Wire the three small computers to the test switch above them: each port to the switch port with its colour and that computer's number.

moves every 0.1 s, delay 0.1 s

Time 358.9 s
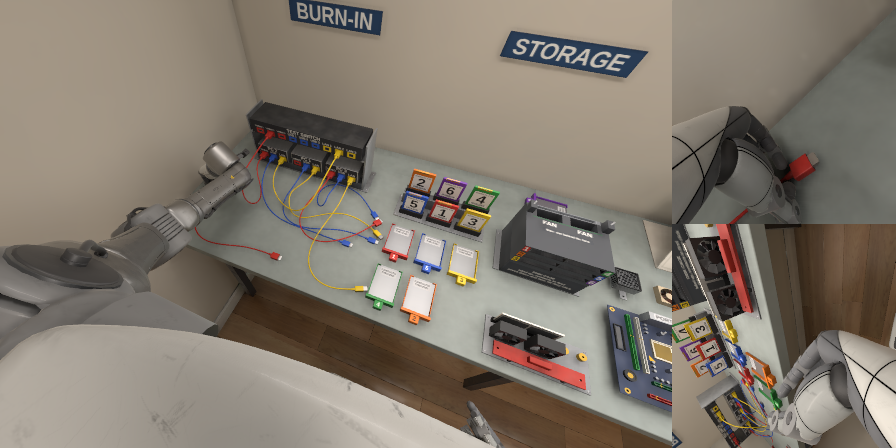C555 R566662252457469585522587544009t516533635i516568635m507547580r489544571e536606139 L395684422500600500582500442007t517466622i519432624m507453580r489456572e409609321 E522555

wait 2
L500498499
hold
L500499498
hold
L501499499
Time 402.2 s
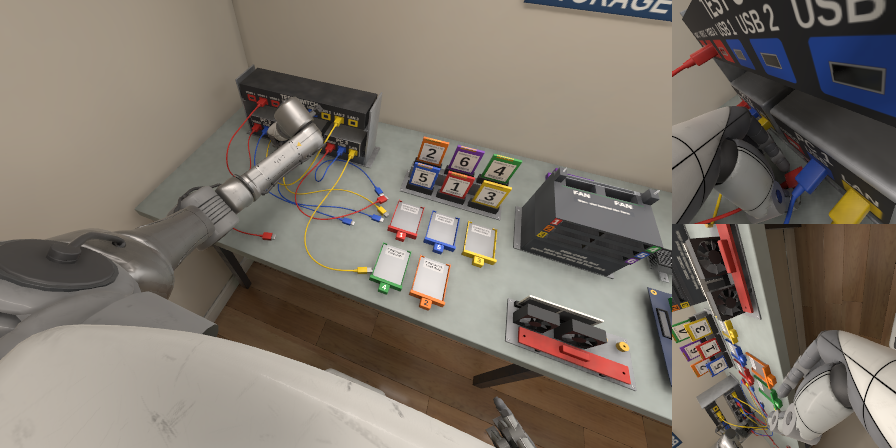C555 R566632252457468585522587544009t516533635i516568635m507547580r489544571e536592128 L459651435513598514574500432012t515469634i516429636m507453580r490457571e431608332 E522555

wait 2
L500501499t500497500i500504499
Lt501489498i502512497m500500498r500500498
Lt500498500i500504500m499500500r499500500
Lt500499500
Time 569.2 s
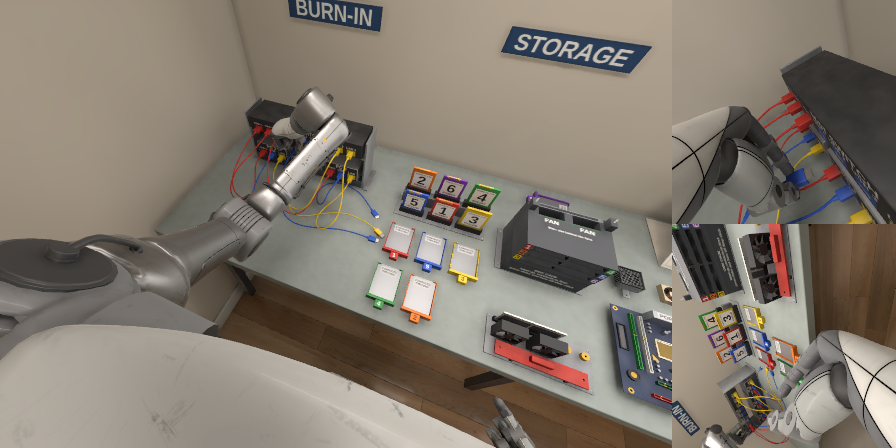C555 R566632252457468585522587544009t516533635i516568635m507547580r489544571e536592128 L462641421504599516592502460004t516464635i517437636m507451568r489453560e448613328 E522555

L478499453502508498500t510463483i508535482
L481502450502509498500t510460480i508539478
L485505452502511498500t510458479i509540477
L490508457501515499500t510459479e466516458
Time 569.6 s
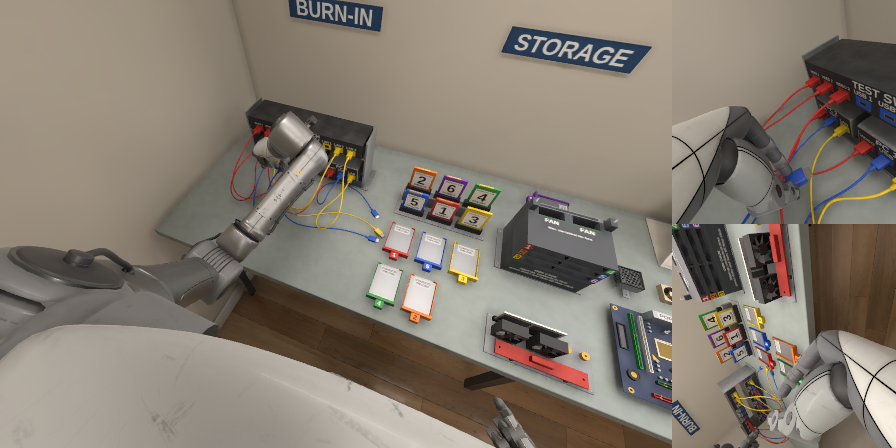C555 R566632252457468585522587544009t516533635i516568635m507547580r489544571e537592128 L454641401509598519586502448003t516463634i517437636m507451568r489453560e433626311 E522555

L494510463500518500500t510459479e465510462
L498512468500518500500t510459479e469507465
L501513470500518500500t510459479e471504466
L503514471500519499500t510459479
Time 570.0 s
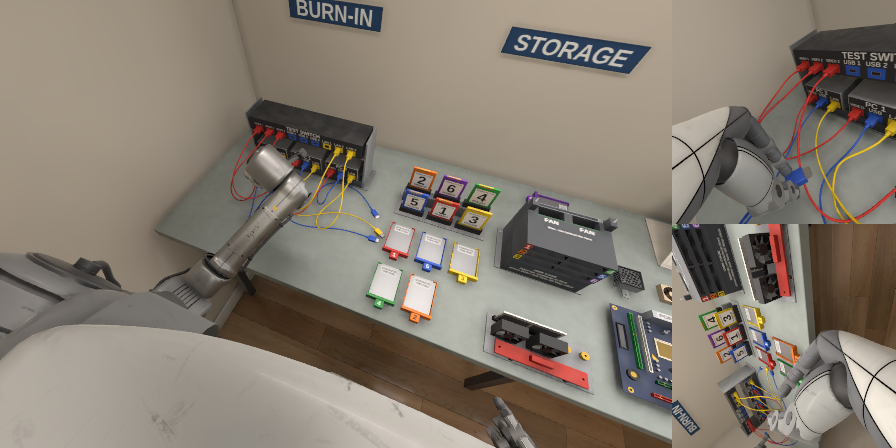C555 R566632252457468585522587544009t516533635i516568635m507547580r489544571e537592128 L453646386514598517569502428003t516463634i517437636m507451568r489453560e418631293 E522555

L504514472500519499500t510459479
L508515472501518499500t510459479
L514515473501518500500t510459479
L523517475500518501500t510459479e486498482
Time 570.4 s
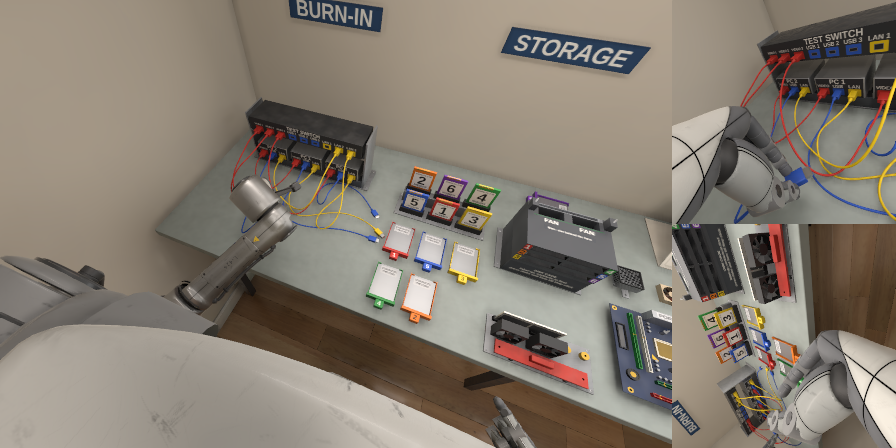C555 R566632252457468585522587544009t516533635i516568635m507547580r489544571e537592129 L456653373519597513546503411003t516463634i517437636m507451568r489453560e407632279 E522555

L532518477500518501500t510459479e493500489
L541518482501517502500t510459479e503503496
L547517487502516502500t510460479e511504504
L549517491502516502500e514504510
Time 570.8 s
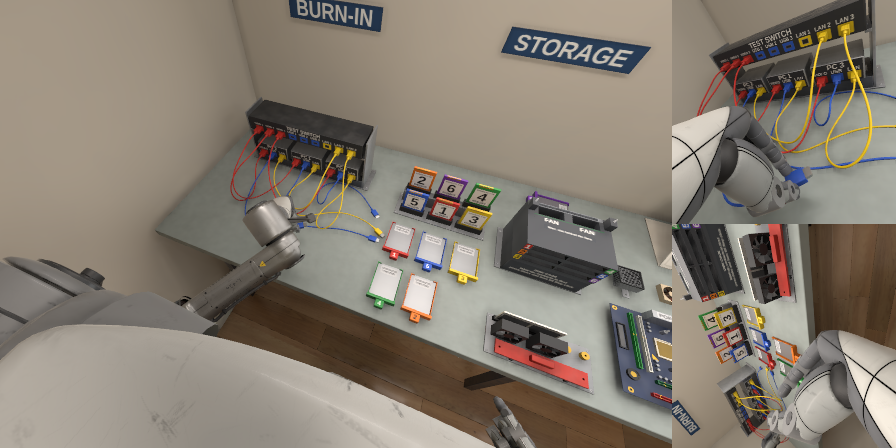C555 R566632252457468585522587544009t516533635i516568635m507547580r489544571e537592129 L471661364518598509521505402003t516463634i517437636m507451568r489453560e405632274 E522555

L548517496501516502500
L544515504501513501500
L539514511501510500500
L533512516501507500500
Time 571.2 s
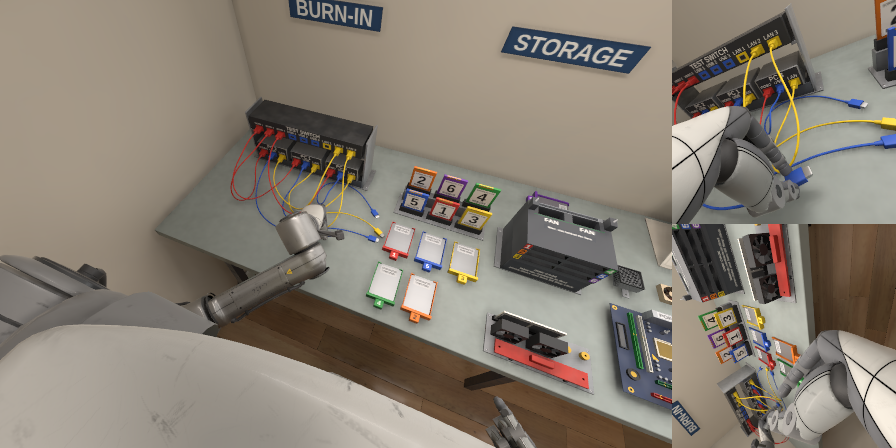C555 R566632252457468585522587544009t516533635i516568635m507547580r489544571e536592129 L491668364517598508500508400003t516463634i517437636m508451568r489453560e412634280 E522555

L527510518501505499500
L521507518501504499500
L516505516501503499500e511497517
L512504513501502499500
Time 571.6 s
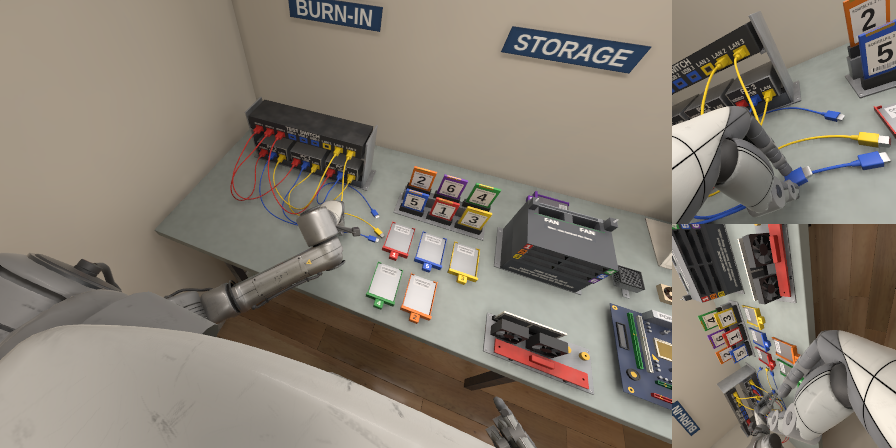C555 R566632252457468585522587544009t516533635i516568635m507547580r489544571e536592128 L502673371518598507492509401003t516463634i517437636m507451568r489453560e420634287 E522555

L508503509
L504500504500501500500t509465484i508537481
Lt508473489i506529487m499500499r500500499
L499499499t507480493i504522491
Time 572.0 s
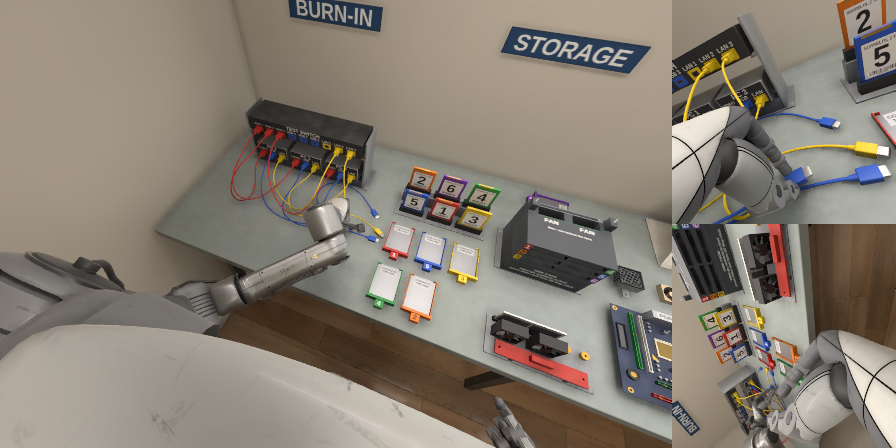C555 R566632252457468585522587544009t516533635i516568635m507547580r489544571e536592128 L505674374518598507490509401003t516463634i517437636m507451568r489453560e423633292 E522555

Lt507480493
Lt507479493
Lt508479493
L500501500500503500500t508479493m500500501r500500501
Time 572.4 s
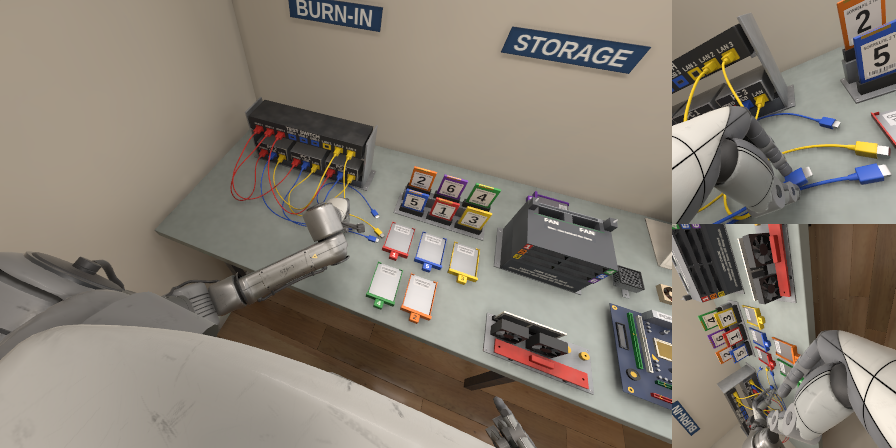C555 R566632252457468585522587544009t516533635i516568635m507547580r489544571e536592128 L505674374518598507490509401004t516464635i517437636m507451567r489453559e423633292 E522555

L500504500500508500500t508478493i504521492
L500506501500509499500t508478493
L499506501500508499500t508475491i504525490
L499504500500505500500t508479493i502522491
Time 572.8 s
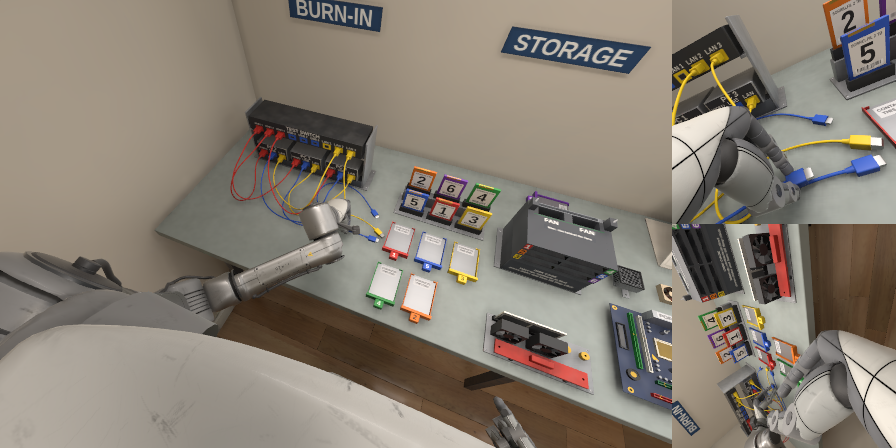C555 R566632252457468585522587544009t516533635i516568635m507547580r489544571e536592128 L505676374519598505480509403004t516464635i519437636m507451568r489453560e420632294 E522555

L500503499500502500500t507479493
L501502499t508479493
Lt508479493
Lt508479493
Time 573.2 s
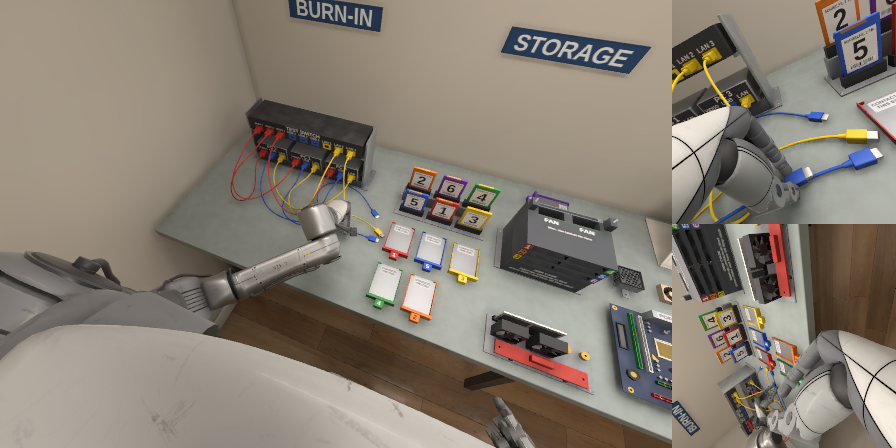C555 R566632252457468585522587544009t516533635i516568635m507547580r489544571e536592128 L505678374519598504476509403004t516464635i517437636m507451568r489453560e419631294 E522555

L499499500t508479493
Lt508479493
Lt508479493
Lt508479493
Lt507483495i503518494
Lt507486496i503515495
Lt506488497i502513496
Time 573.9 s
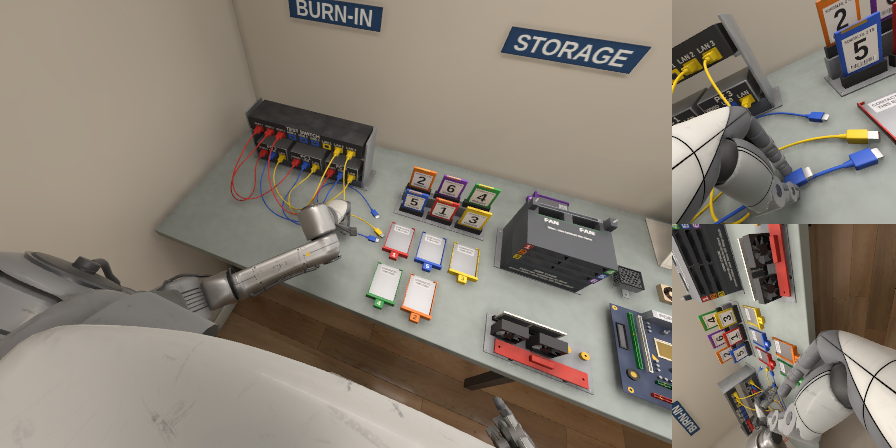C555 R566632252457468585522587544009t516533635i516568635m507547580r489544571e536592128 L505678374519598504476509403004t516464635i517437636m507451568r489453560e419631294 E522555

L500500499t505489497i502512496
L500501499t504490497i501511496m500501500
L500502499t504491498i501510497m500501501r500501501
Lt504491498m500501502
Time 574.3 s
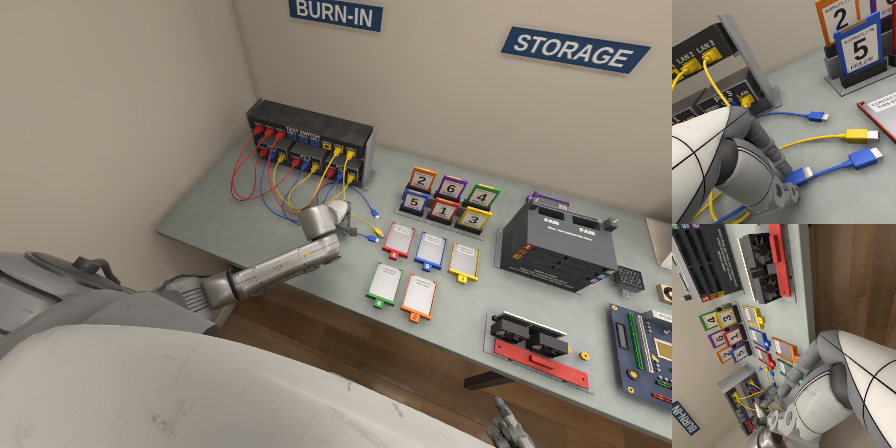C555 R566632252457468585522587544009t516533635i516568635m507547580r489544571e536592128 L505678374519598504476509403005t516464635i517436636m507451568r489453560e419631294 E522555

L499502499t504491498r500501502
L499503499t504490497i502512496r500500501
Lt504490497i502513496
Lt503490497i502515495m500500499r500499499
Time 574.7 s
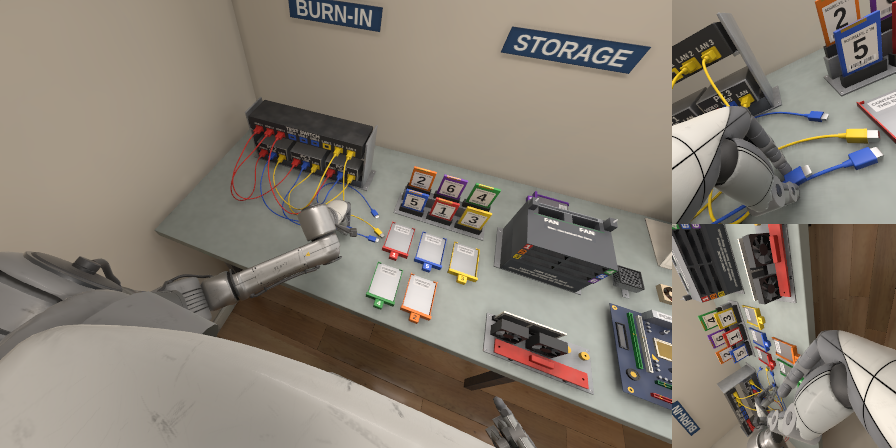C555 R566632252457468585522587544009t516533635i516568635m507547580r489544571e536592128 L505679375519598505476509403003t516463635i517435637m507452570r489454562e419631294 E522555

Lt503490497
Lt503490497i502516495r500500499
Lt503490497m500499499r500500499
Lt503490497
L499501499
L499500499
L499498499
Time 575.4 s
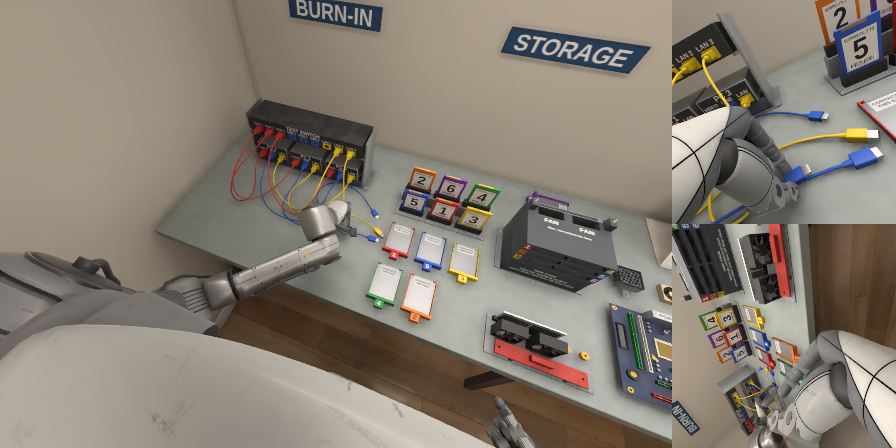C555 R566632252457468585522587544009t516533635i516568635m507547580r489544571e536592128 L505679375519598505476509403004t516463634i517435637m507451568r489453560e419631294 E522555

L499496499
L500495499t503490498i502513496
L500497499t503493498i502510497
Lt502493499i501508498m500501502r500501502
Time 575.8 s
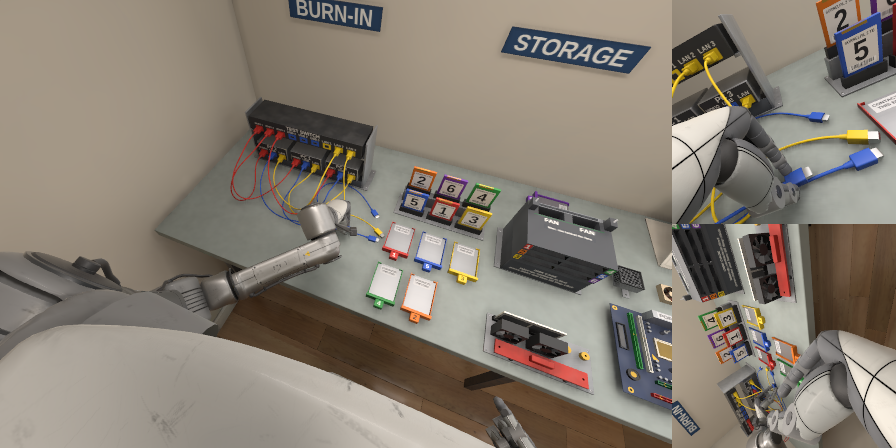C555 R566632252457468585522587544009t516533635i516568635m507547580r489544571e536592128 L505677374519598504476509403005t516465635i517436636m507451568r489453560e419631294 E522555

Lt502493499m500501503r500501503
Lt503492499m500501504r500501503
L500498499t503489497i502512496r500501503
L499496498t504483495i503517494r500500501
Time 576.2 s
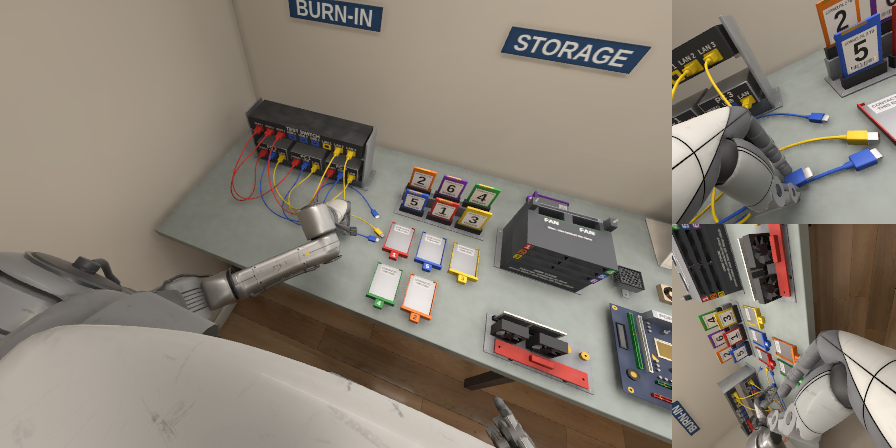C555 R566632252457468585522587544009t516533635i516568635m507547580r489544571e536592128 L505677374519598504476509403005t516465635i517436637m507452571r489455563e419631294 E522555

L498495497t504478493i504522492m500500498r500500499
L498494495r500499497
L497493493m500500497
L495493491m500499498r500499498
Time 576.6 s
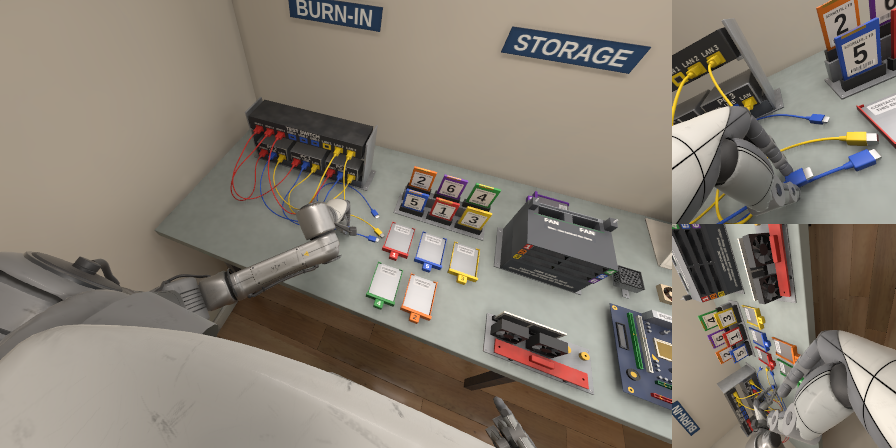C555 R566632252457468585522587544009t516533635i516568635m507547580r489544571e536592128 L505675373519598504476509403003t516464635i518437637m507452571r489455563e418631294 E522555

L496494491
L497497495
L499499499
hold
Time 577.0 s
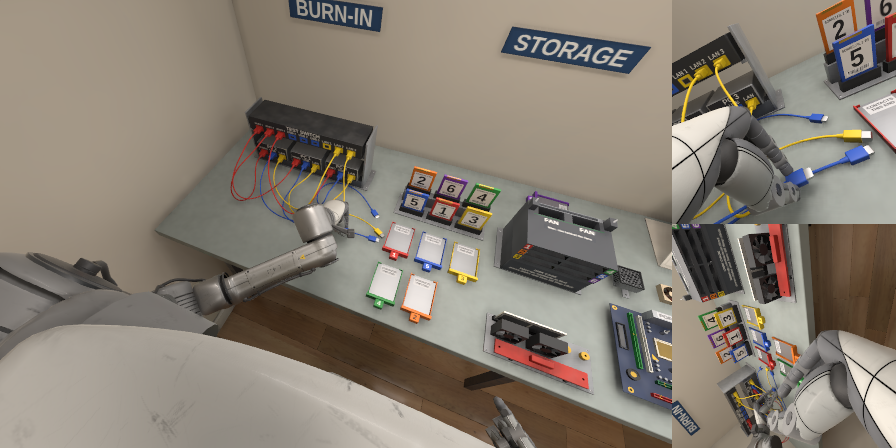C555 R566632252457468585522587544009t516533635i516568635m507547580r489544571e537592129 L503673370519598505476509403004t516464635i518437637m507451569r489454561e416631292 E522555

hold
L498498496t505475491i503524490m500500499e495498500
L496495492t506470487i505529486
L494494490t506469487i504530485r500500499
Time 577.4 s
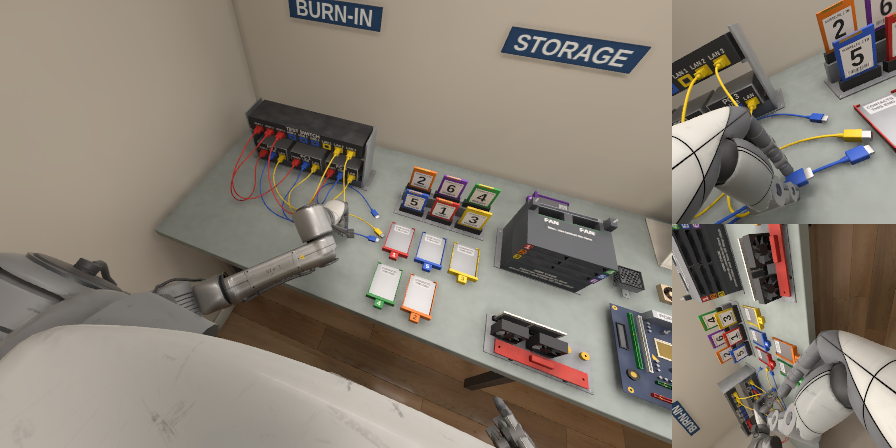C555 R566632252457468585522587544009t516533635i516568635m507547580r489544571e536592128 L503673370519598504476509403004t516464635i519437637m507451568r489454561e415631292 E522555

L494495490i504531485
L493496490i506530486
L493497491
L495499495
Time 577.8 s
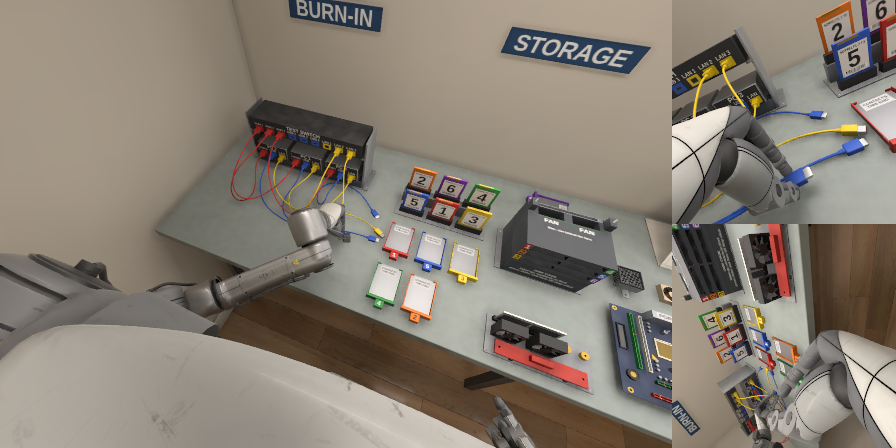C555 R566632252457468585522587544009t516533635i516568635m507547580r489544571e536592129 L500671366519598505476509403003t516464635i517437636m507451568r489454560e412631289 E522555

hold
hold
hold
L491494496500498500500
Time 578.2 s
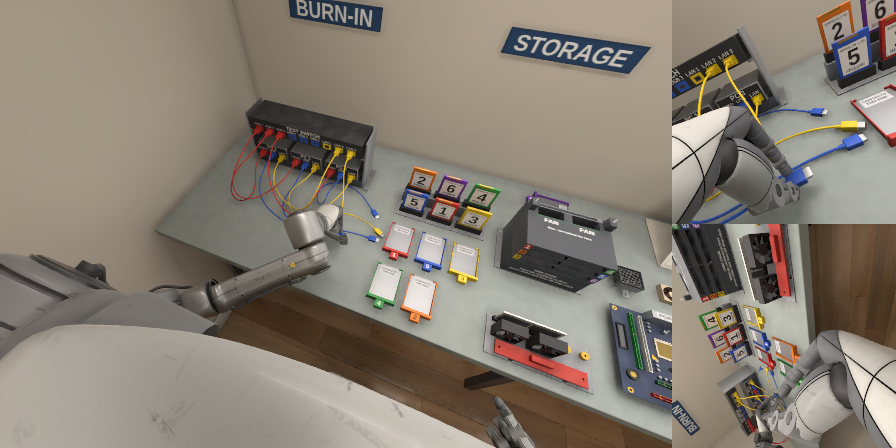C555 R566632252457468585522587544009t516533635i516568635m507547580r489544571e536592128 L499671365519598504476509403003t516464635i517437636m507451568r489454560e411631288 E522555

L480489493501496499500
L471485491501494498500
L465481491501491497500t506464484i507535482
L460479494501488497500t506467485i507533484e477494478
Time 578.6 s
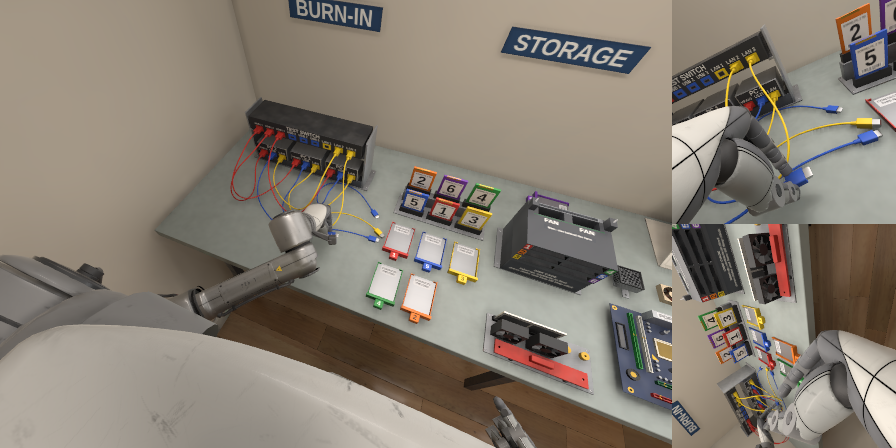C555 R566632252457468585522587544009t516533635i516568635m507547580r489544571e536592128 L489666362521598507484510402003t516464635i517437636m507451568r489454560e405630283 E522555

L458478498502486497500t507461481i508538479e478494479
L458479503502484497500t508457477i510542475
L461481507502483497500t509452472i511547469
L464482511502483498500t509449468i512551464
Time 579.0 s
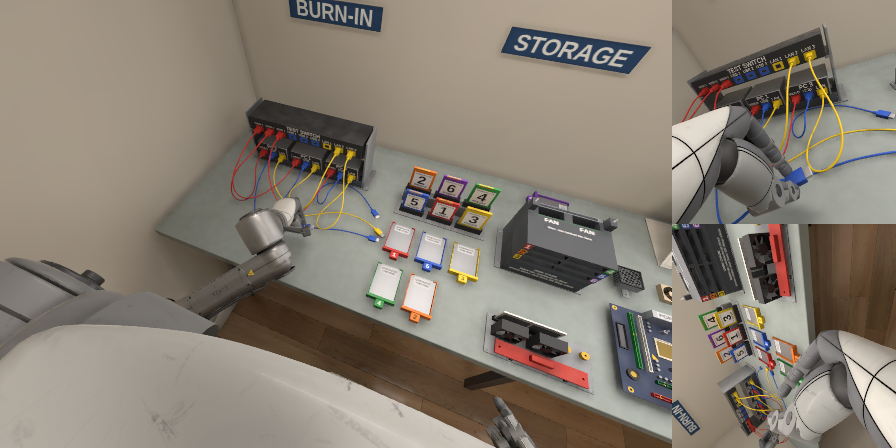C555 R566632252457468585522587544009t516533635i516568635m507547580r489544571e537592129 L472656362524596514507513401002t516463634i517437636m507451568r489454560e397628273 E522555

L465482514503482498500t510447464i514555457
L469483517503482498500t509452467i516559454e505503499
L474484521502482499500t507460473i517566452e510504508
L481486524502482500500t504469479e519507516
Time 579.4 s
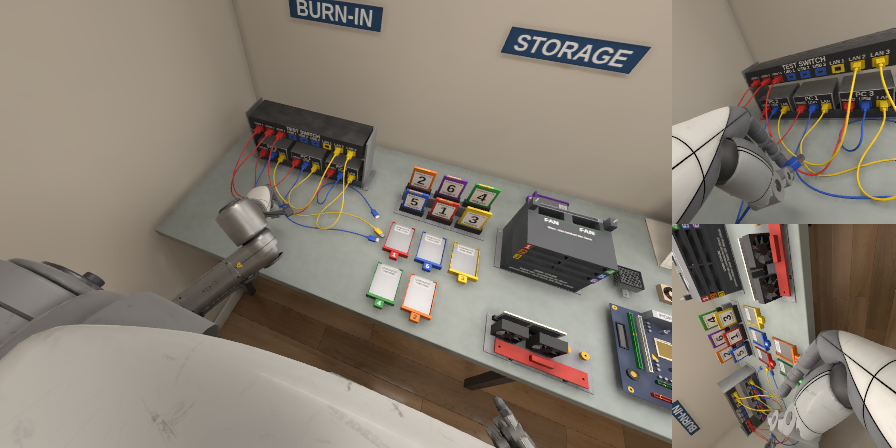C555 R566632252457468585522587544009t516533635i516568635m507547580r489544571e537592129 L457649369522594524533516407000t521441626i516426636m507451568r489454560e396628269 E522555

L488488525502481501500t502475483e525509521
L495490526501481502500t502476483
L500492527501482503500t502475482
L503493528501482503500t502473481i516564453
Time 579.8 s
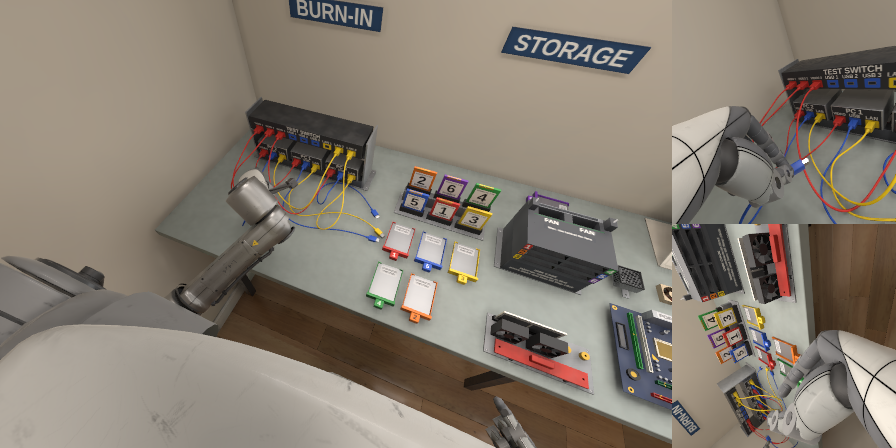C555 R566632252457468585522587544009t516533635i516568635m507547580r489544571e537592128 L451644380514594531557518420000t520443628i516429636m507451568r489454560e406632278 E522555

L504493528501482503500t502473481
L506494529500482503500t502474482
L509496531500482502500t501474482e537494539
L512497535499483503500t501473482e537489543
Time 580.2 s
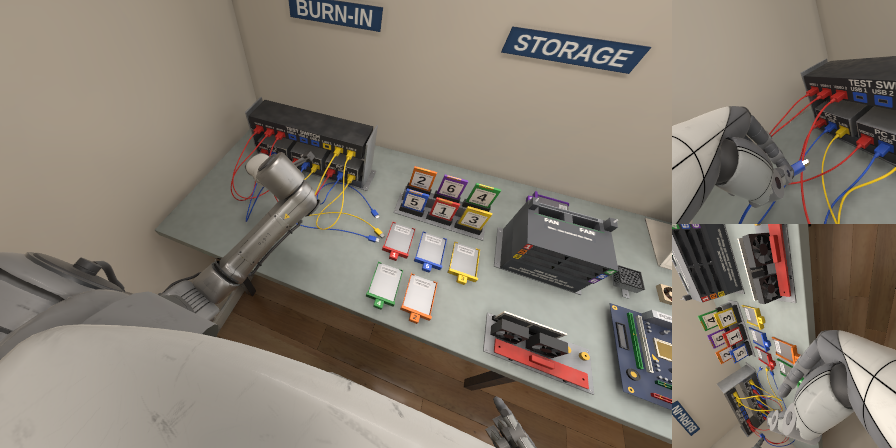C555 R566632252457468585522587544009t516533635i516568635m507547580r489544571e536592128 L452642393502594533576520438000t520444628i516430635m507451567r489454560e422633292 E522555

L513497538498485504500t501473482i516563453e538484545
L515498537497488503500t501473482
L515500533497490503500t501471480i515560454
L514501528497492503500t501469478
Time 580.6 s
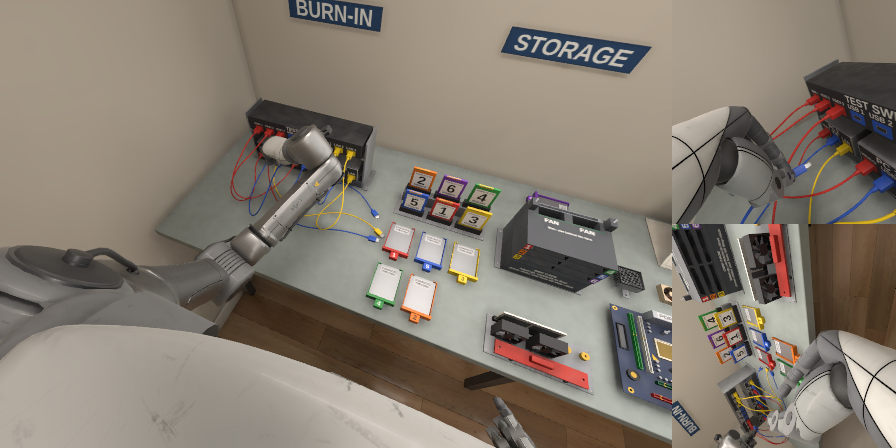C555 R566632252457469585522587543009t516533635i516568635m507547580r489544571e536592128 L458641409490595529586522455000t519447630i517435634m507451567r489454560e438627310 E522555

L512500523498494502500t501469478
L509500518499496501500t501468478i514557455
L507500514499497500500t501468478
L503499507t501468478
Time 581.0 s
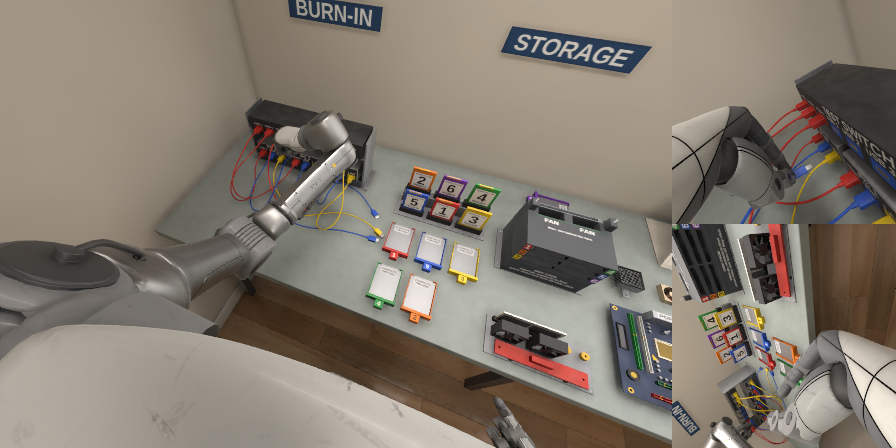C555 R566632252457468585522587544009t516533635i516568635m507547580r489544571e536592128 L462642419485596524589524462000t519449631i517437634m507451567r489454560e449619321 E522555

Lt501467478
L499499499t501467478
Lt501467478
L499499497501501500500t500469480i512552461
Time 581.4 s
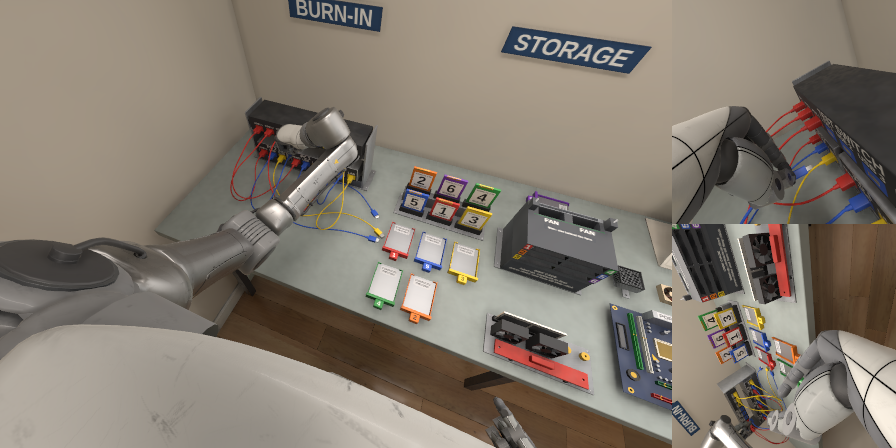C555 R566632252457468585522587544009t516533635i516568635m507547580r489544571e536592128 L463642420485596524590523463000t519449631i517438634m507451567r489454560e452617323 E522555

L495500487501504500500t498476486i510548469
L490501474502508500500t497482490i509544475e473520476
L485501463503513500500t496483491i508539478e460526464
L482503456503516499500t503472485i505525486e455526455
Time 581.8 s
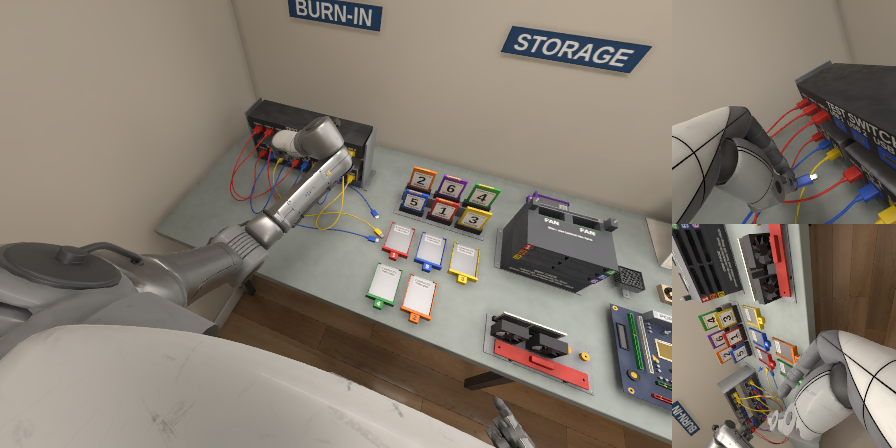C555 R565632252457468585522587544009t516533635i516568635m507547580r489544571e536592128 L460642413487595528586524455000t517457633i519450631m507451568r489454560e445622317 E522555

L483506453502518499500t504468485i504520489e453522450
L486509454502519499500t500499501i498489505m500502513r500503511e454517449
L491509465502515500500t501496501i499494504e464510460
L496505484i499497502
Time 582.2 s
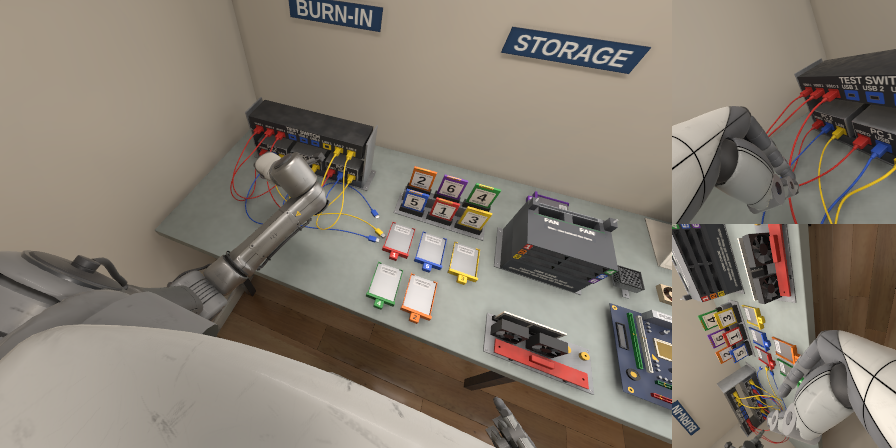C555 R566632252457468585522587544009t516533635i516568635m507547580r489544571e537592129 L454645394497594533572525435000t517459634i518446634m507453575r489456566e425632297 E522555

Lt501489497i501508497m500499501r500500502
L501500501t503478491i504522490m500500497r500499497
L503502502499500500500t503476490i505523490r500500497
L508507506497499499500t503487494i503512494m500501499r500500499
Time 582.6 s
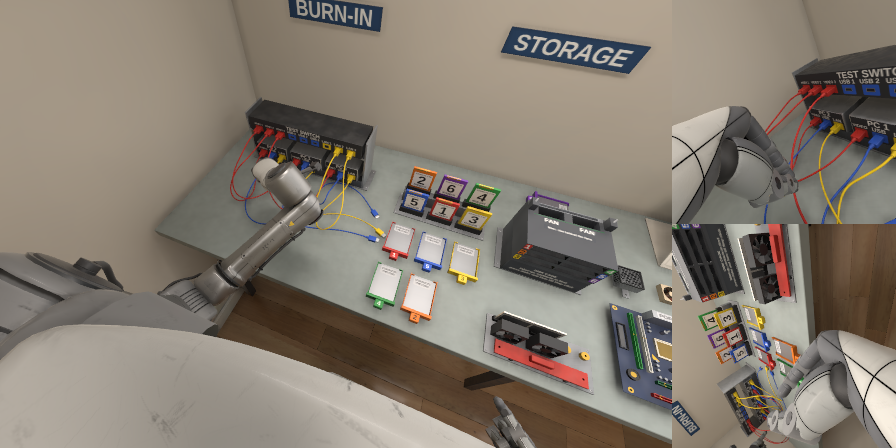C555 R566632252457468585522587544009t516533635i516568635m507547580r489544571e536592128 L454647392498594534569526433000t518455634i518445635m507453578r489456569e421633292 E522555

L514514512493499499500t500502498i500497499m500500502r500501502
L520522518490498498500t498510500i498488501m500499503r500500503
L524527522488498498500t498511500i498488501
L524528522488498498500t499508501i499492501
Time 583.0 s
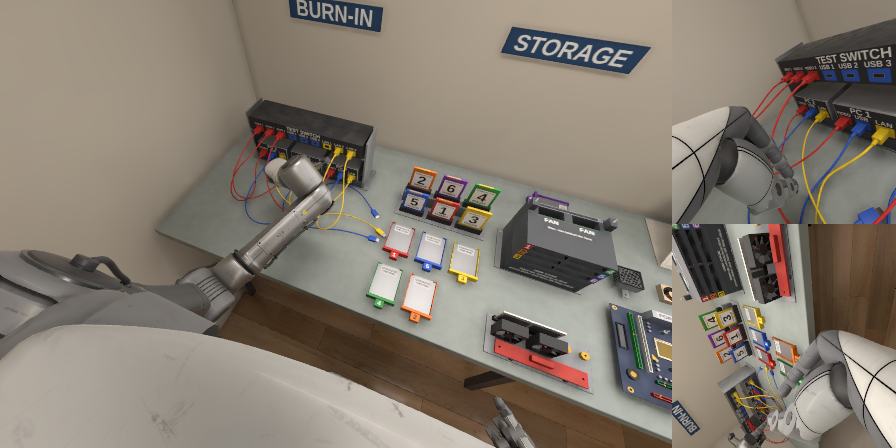C555 R566632252457468585522587544009t516533635i516568635m507547580r489544571e537592129 L461655398499597522571516432000t517461633i517438635m507453580r489457570e429632298 E522555

L521526520489498498500
L518523517490498498500i499499500e524488524
L515520513492498498500t500499500e520488521
L511516510495499499500
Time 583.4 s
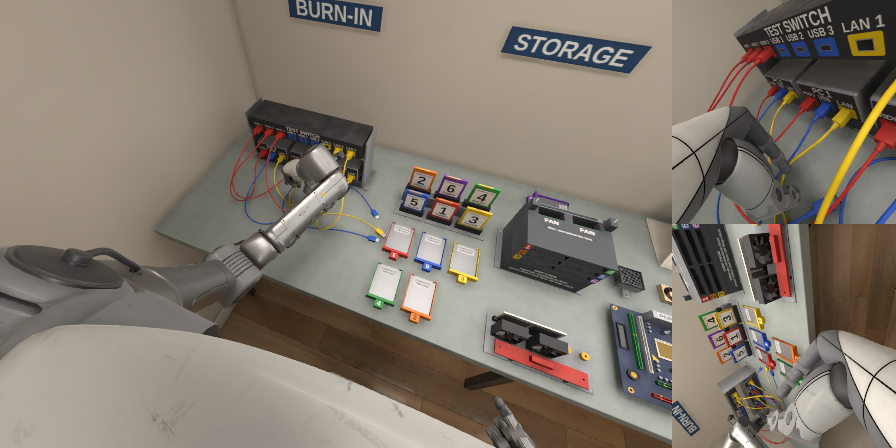C555 R566632252457469585522587544009t516533635i516568635m507547580r489544571e536592128 L470666406501600505574503432007t516466634i517433636m507452580r489456571e442627309 E522555

L508511508498500499500
L504505503
hold
L499499499
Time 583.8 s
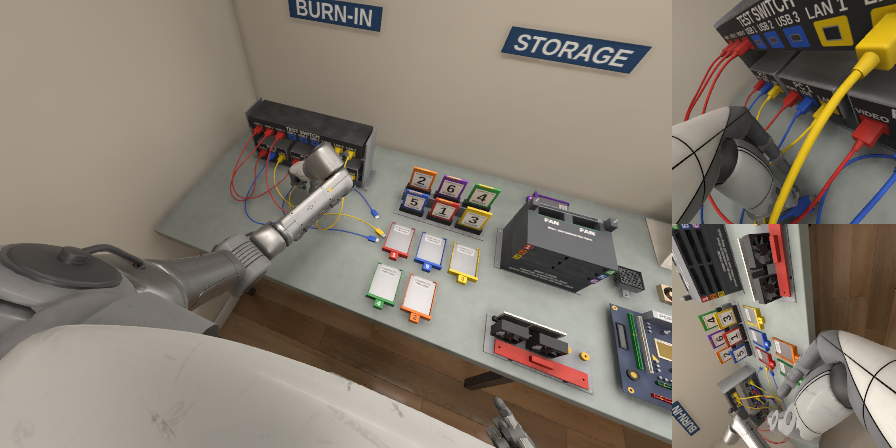C555 R566632252457468585522587544009t516533635i516568635m507547580r489544571e536592128 L473671409502600502574500433006t516465634i516433636m507452580r489456571e447624314 E522555

hold
L500501500
L502506502
L503510503501500499500
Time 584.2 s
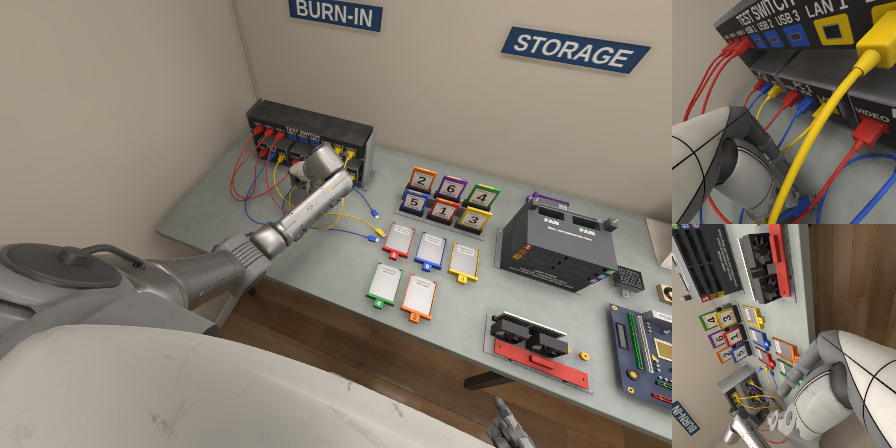C555 R566632252457468585522587544009t516533635i516568635m507547580r489544571e536592128 L473672409502600502574500433006t516465634i516433636m507452580r489456571e447624314 E522555

L503511503
L502510501i500499500
L502506499
L503502498t500502500i500497500
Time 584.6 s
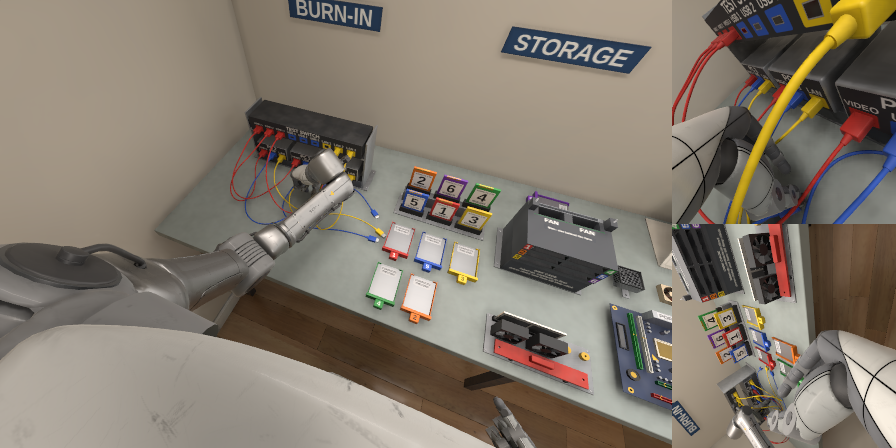C555 R566632252457468585522587544009t516533635i516568635m507547580r489544571e536592128 L475677410503600503574500433007t516465634i516433636m507452580r489456571e449624314 E522555

L504500495i500498500
L505500494t499505501i500498500
L505500493t499506501i500498500
L505501493t499506501
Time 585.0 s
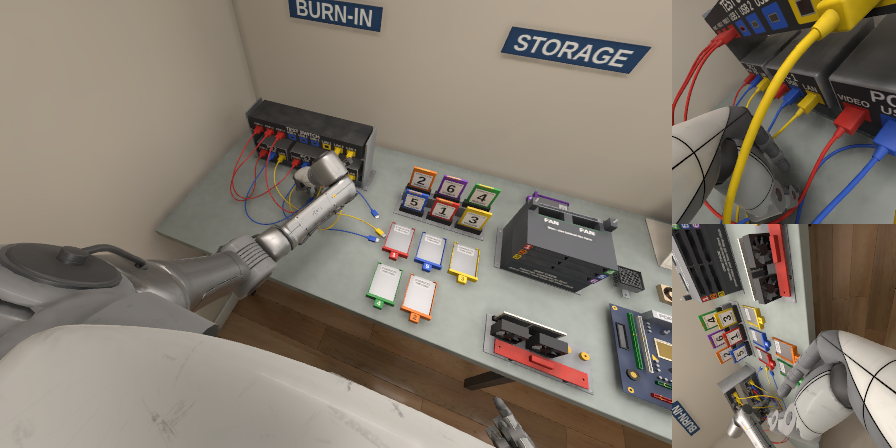C555 R566632252457468585522587544009t516533635i516568635m507547580r489544571e536592128 L477677409503600503574500433009t516467634i517430636m507452580r489456571e450625314 E522555

L502501493t500502500
L498501492
L495502492t500499500
L493502492
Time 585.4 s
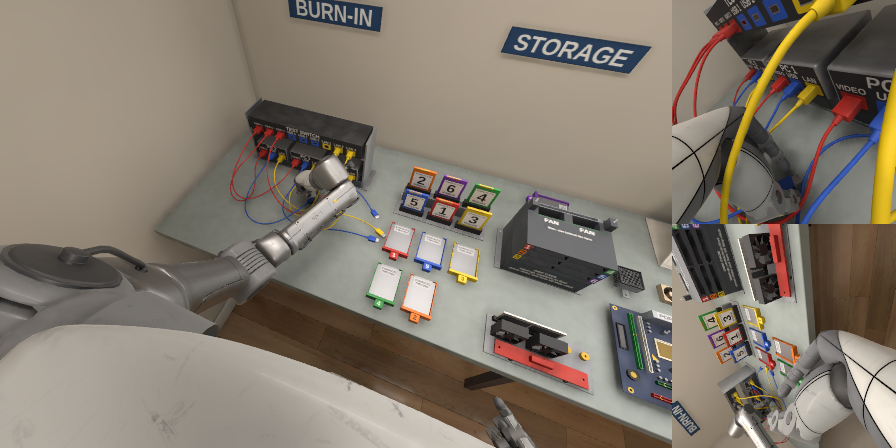C555 R566632252457468585522587544009t516533635i516568635m507547580r489544571e536592128 L477678406503600503574500433013t515470634i517429636m507452580r489456571e449626311 E522555

L492503493
L494503494
L496502496
hold
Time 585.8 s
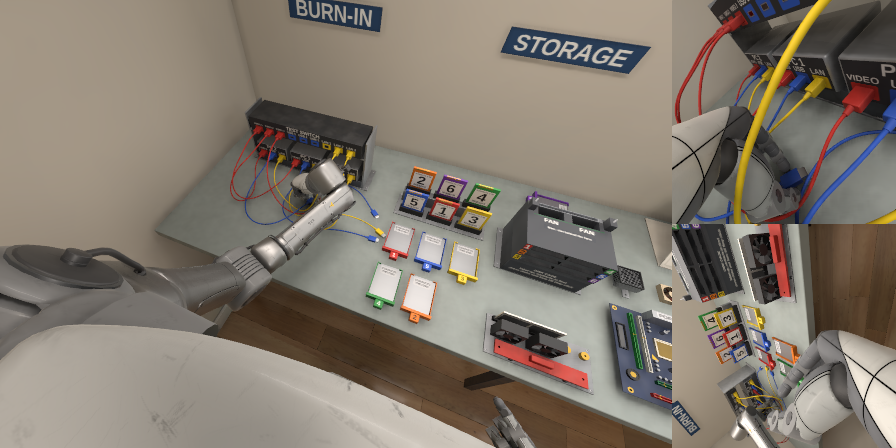C555 R566632252457468585522587544009t516533635i516568635m507547580r489544571e536592128 L475679404503600503574500433011t515468634i517429636m507452580r489456571e447628309 E522555

hold
L498500498t500502500
L498498498500500501500t500500501i500502499
L498498498500498501500t500496499i500506498m500501499
L498500498500497501500t500499500i499501500m500501500
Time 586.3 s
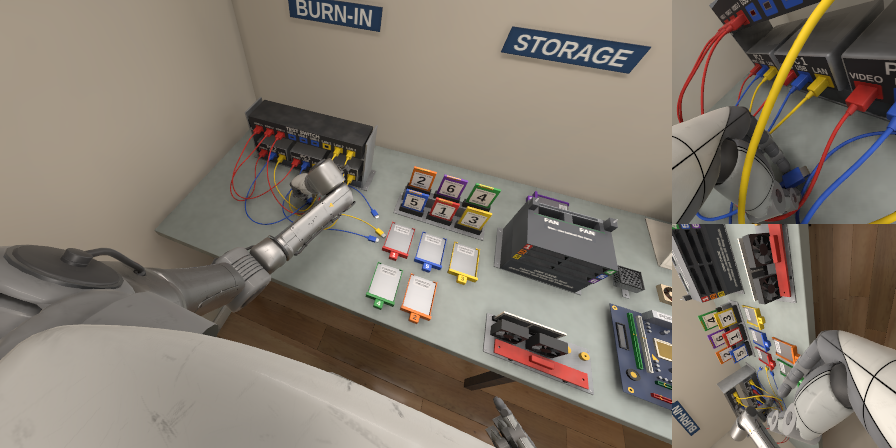C555 R566632252457468585522587544009t516533635i516568635m507547580r489544571e536592128 L474678403503600503574500433011t515469634i517431635m507452580r489456571e447628308 E522555

L498502498
L499503499i500498501
hold
hold
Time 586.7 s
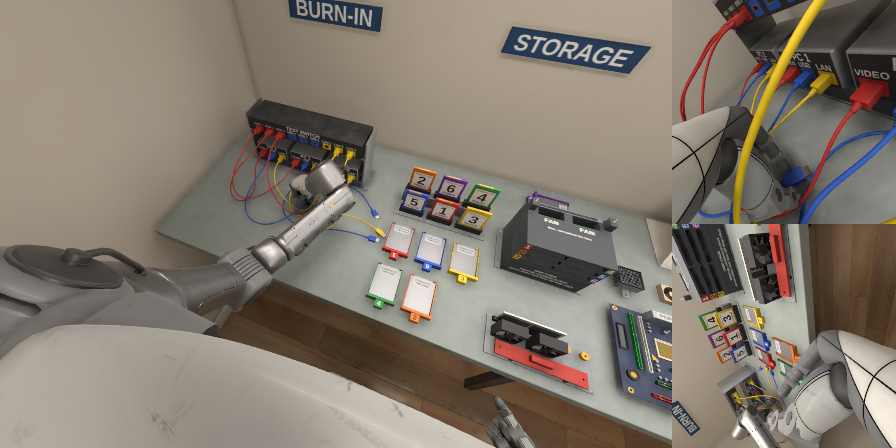C555 R566632252457468585522587544009t516533635i516568635m507547580r489544571e536592128 L474679403502600503576501435009t516467634i516431635m507453580r489456571e447628308 E522555

Lt500501500
hold
Lt500499500i500501500
Lt500496500i500505500
hold
Lt501496500i501506500
Lt500501500i501507499
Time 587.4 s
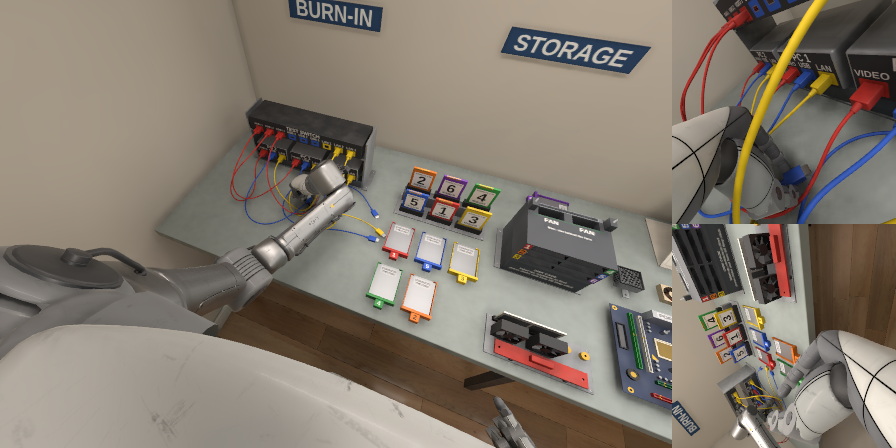C555 R566632252457468585522587544009t516533635i516568635m507547580r489544571e536592128 L474679403502600503576501435005t516465634i516433636m507453580r489456571e448628308 E522555

Lt501487496i503516495m500500499r500500499
Lt503472489i505529487m500500497r500500497
Lt505461481i508538479m500500496
Lt505462482r500500497
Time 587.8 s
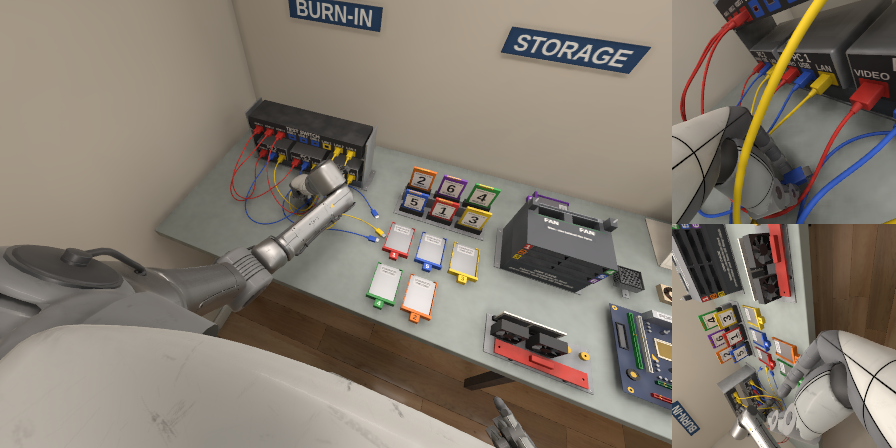C555 R566632252457468585522587544009t516533635i516568635m507547580r489544571e536592128 L474679403502600503576501435003t516464634i518437636m507453579r489456570e448628308 E522555

Lt505462482m500500497r500500497
Lt505462482m500500497r500500497
Lt505462482m500500497r500499497
Lt505461481m500500497r500499497
